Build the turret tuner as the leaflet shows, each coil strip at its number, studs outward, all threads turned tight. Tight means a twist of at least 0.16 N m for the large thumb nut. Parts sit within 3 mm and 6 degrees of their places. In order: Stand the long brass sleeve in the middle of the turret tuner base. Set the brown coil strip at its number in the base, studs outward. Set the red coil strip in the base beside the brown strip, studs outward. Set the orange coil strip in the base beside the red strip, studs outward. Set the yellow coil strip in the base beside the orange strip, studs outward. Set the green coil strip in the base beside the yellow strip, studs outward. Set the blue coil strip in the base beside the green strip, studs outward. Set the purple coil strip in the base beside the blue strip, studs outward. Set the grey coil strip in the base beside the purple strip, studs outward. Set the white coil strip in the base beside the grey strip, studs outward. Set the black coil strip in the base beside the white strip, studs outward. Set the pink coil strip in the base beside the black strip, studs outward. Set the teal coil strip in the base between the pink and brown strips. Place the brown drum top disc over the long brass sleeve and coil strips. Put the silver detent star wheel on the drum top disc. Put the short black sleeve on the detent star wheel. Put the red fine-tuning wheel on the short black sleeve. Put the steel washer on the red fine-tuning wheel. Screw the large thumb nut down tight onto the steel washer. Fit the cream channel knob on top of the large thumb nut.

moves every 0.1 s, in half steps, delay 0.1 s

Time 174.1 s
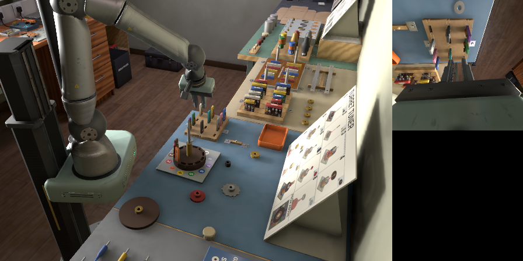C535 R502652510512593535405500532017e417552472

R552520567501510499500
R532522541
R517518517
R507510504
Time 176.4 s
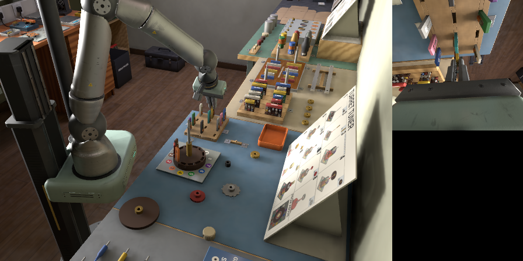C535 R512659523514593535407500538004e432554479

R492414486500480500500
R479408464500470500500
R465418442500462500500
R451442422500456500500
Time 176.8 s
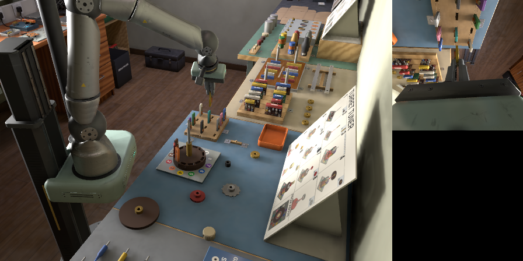C535 R507640515507593537401500517004e422552474

R444468409500452500500
R443486405499450501500
R440492405499446501500
R440494405500444503500
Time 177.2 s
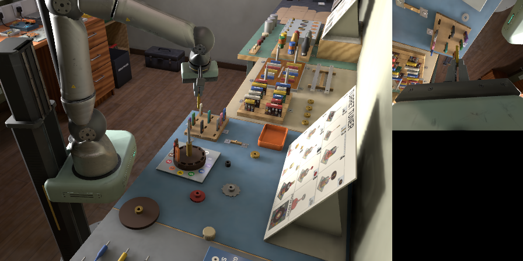C535 R496635497495593537401501484004e415552471

R442494403500442503500
R443496402499442501500
R449496399499444501500
R466494394499446501500
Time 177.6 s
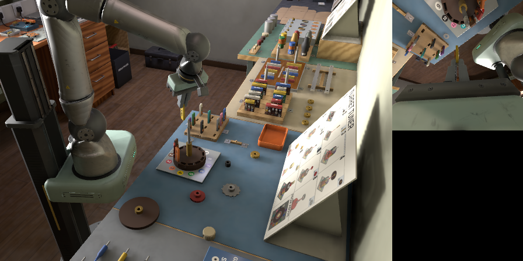C535 R483634476479593531417500444004e410551468

R486498391499450501500
R510524404499454501500
R529554424500456500500
R526580452500464500500
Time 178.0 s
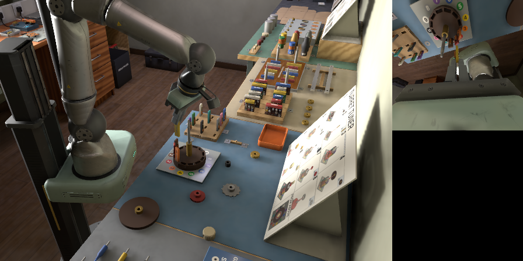C535 R483638452468593521446501416004e422552468

R512592478497474500500
R504574493499484499500
R503546497
R501522499499498499500
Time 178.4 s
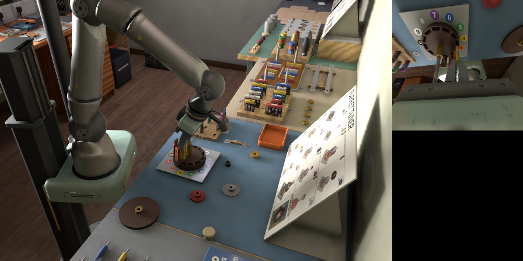C535 R485653449466593516458500409004e432554468

hold
hold
hold
R499510501
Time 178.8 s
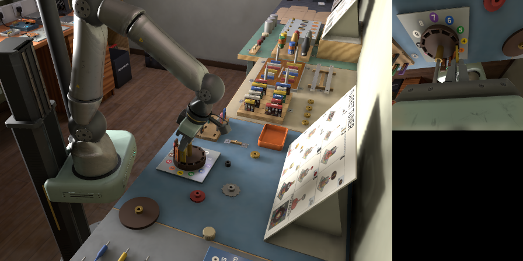C535 R485654449466593515458500409004e432554468

R497518500
R499522499
R500520500
hold
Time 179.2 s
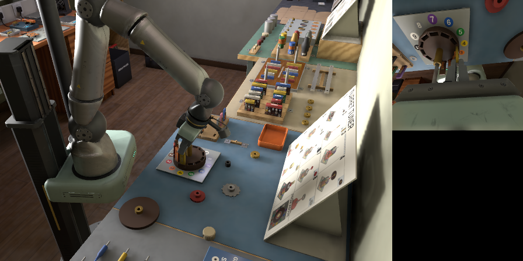C535 R485658449466593515458500409004e433554468

hold
R500502500
hold
hold
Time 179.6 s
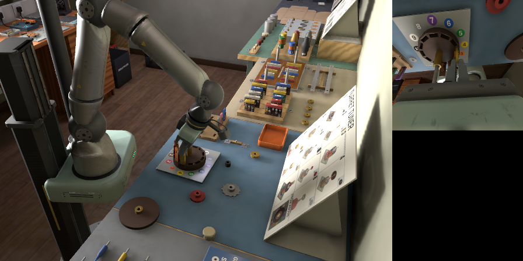C535 R485659449466593515458500409004e434555468

hold
hold
R500502500500500500510
hold
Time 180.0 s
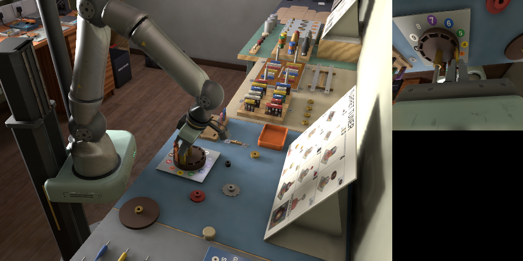C535 R485659449466593515458500409004e434555468

hold
hold
R500496500
R500486500
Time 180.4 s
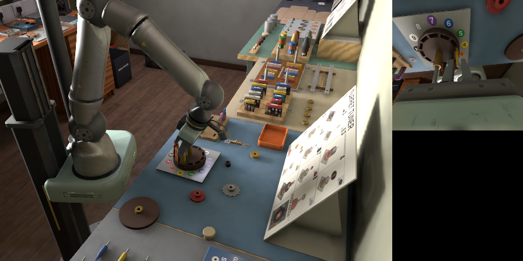C535 R485659449466593515458500409014e434555468

R497470503500502500500
R484448513500514500500
R470436527500528500500
R451456550500542500500
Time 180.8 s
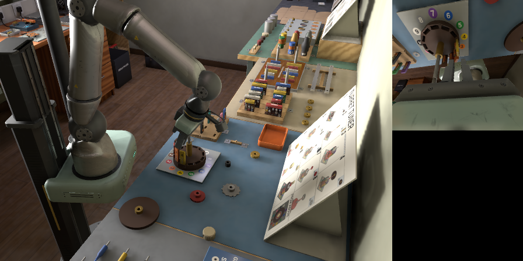C535 R481649452468593519449500414014e424553468

R445482573501552501500
R466496589501560501500
R499500596500566500503
R523502595500568500500
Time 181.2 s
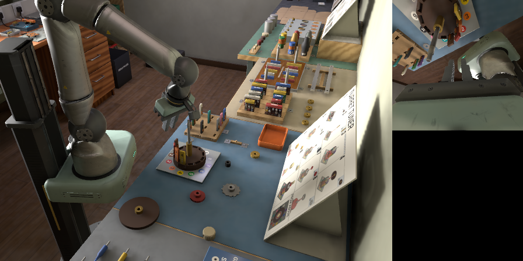C535 R474646468477593529420500440014e410551468

R534502589503568500500
R541502588503568500500
R546502590500568500500e492500497
R548506592500566500500
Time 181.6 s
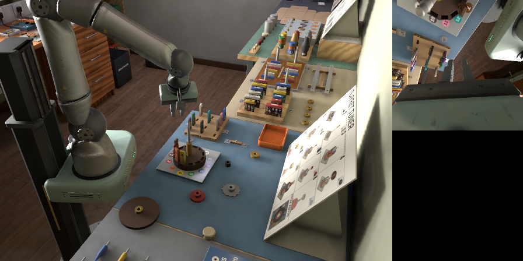C535 R483647491497593537400499494017e404552468

R547512591501562499500
R543526584501552499500
R537540570501540499500
R524542541500526497500
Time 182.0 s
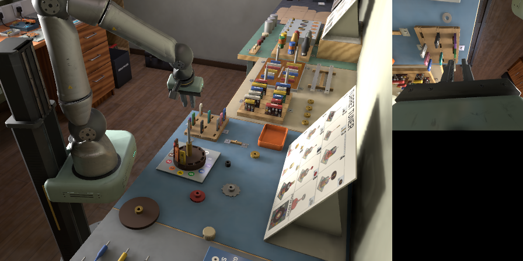C535 R491651507511593536405499530017e407552469

R510532516499512499500
R504518504500504500500
hold
hold
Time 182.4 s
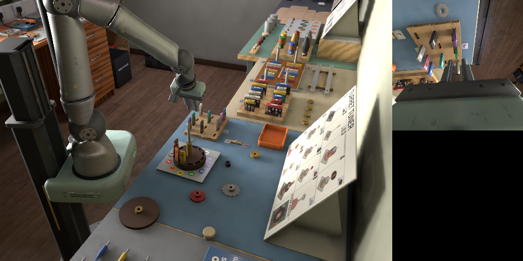C535 R493657511514593534408500539017e413552472

hold
hold
hold
hold
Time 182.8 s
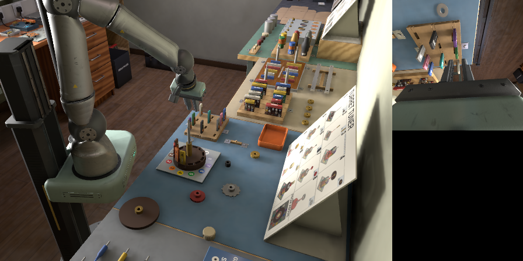C535 R493657511514593534408500539017e413552472

hold
hold
hold
hold
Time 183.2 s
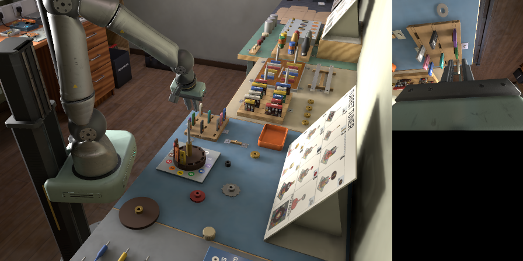C535 R493657511514593534408500539017e413552472

R500512500
R501524499
R501528499
R501526499
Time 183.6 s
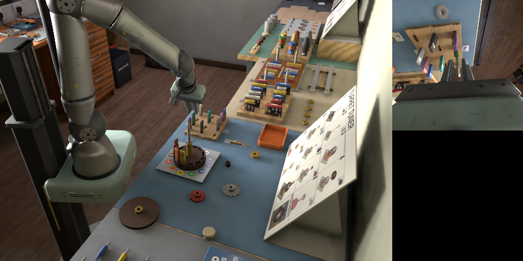C535 R494661511514593535408500539017e416552472

R500516500
hold
hold
R500500500500500500482
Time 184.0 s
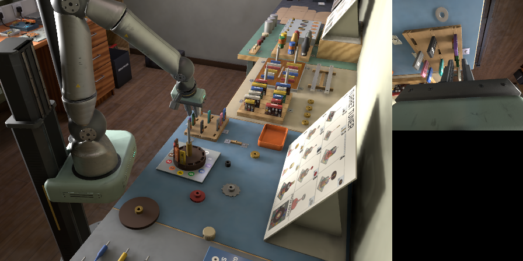C535 R494663511514593534408500539017e417552473

hold
hold
hold
hold
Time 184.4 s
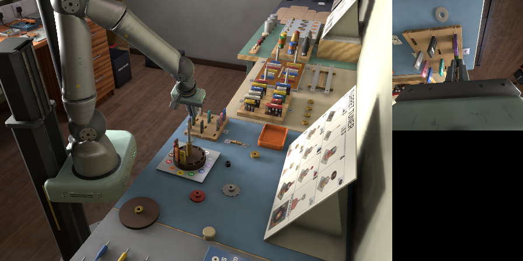C535 R494663511514593534408500539004e417552473

hold
R500486500
R501466499500496500500
R501440493500482500500
R504420484500464500500
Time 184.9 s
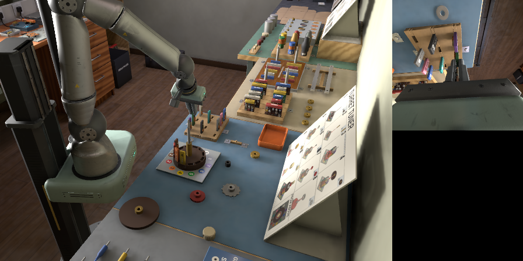C535 R494659511514593535407500538004e415552472

R507420465500448500500
R513434442500436500500
R516462425500430500500
R518486418500426500500
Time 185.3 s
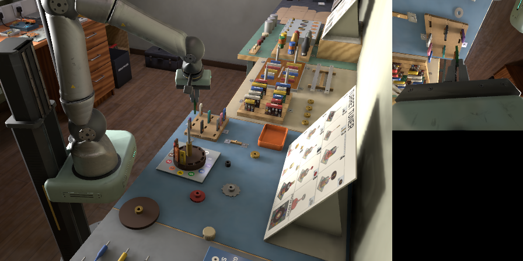C535 R496642501498593537400501494004e416552471

R519504417499424501500
R519512417499424501500
R519514420500424500500
R516516420500422500500
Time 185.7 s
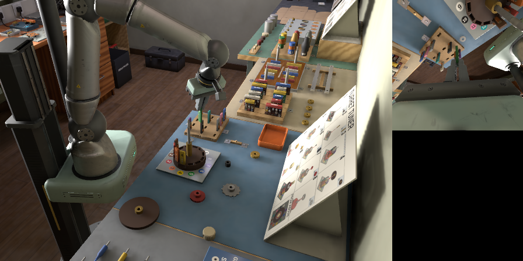C535 R499642484480593531416500446004e428553471

R512516418500422500500
R507516415500424500500
R491516414499428499500
R473520415499432499500
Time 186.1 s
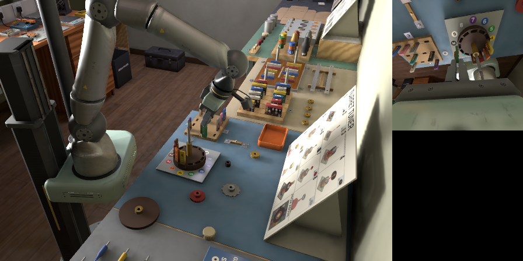C535 R502646463464593513466500406004e440557470

R453522426499440499500
R444526443500452500500
R458528468500472500500
R483530488499488501500
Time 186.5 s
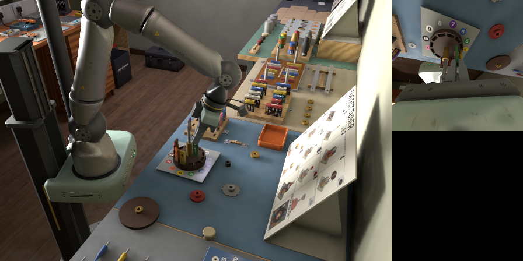C535 R492651449463593498506501400004e435555468

R496518499
hold
R501500501
hold
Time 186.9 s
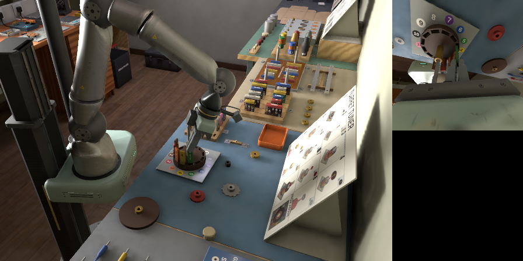C535 R491654448462593496509500400004e436555468

R500502500
R499508501
R500516500
R500522500
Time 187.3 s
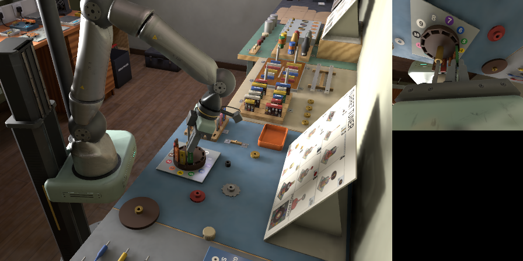C535 R491655448462593497509500400004e437555468

R500520500500500497500
R499512501
hold
R500502500
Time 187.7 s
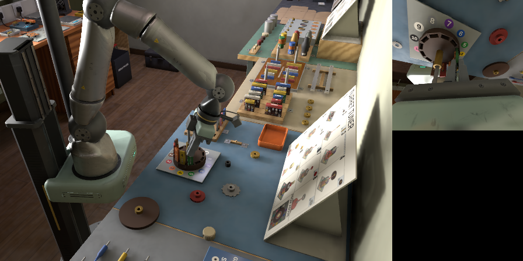C535 R491659448463593496509500400004e438556468

hold
R500502500501500501510
hold
hold
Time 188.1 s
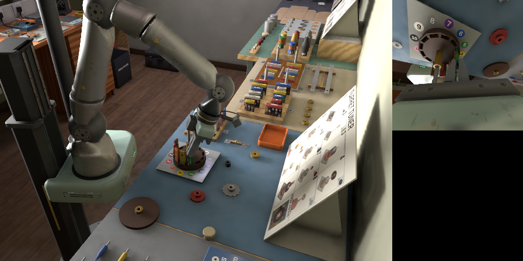C535 R491659448463593497509500400014e438556468

hold
R500498500
R500484500
R504468501500504500500
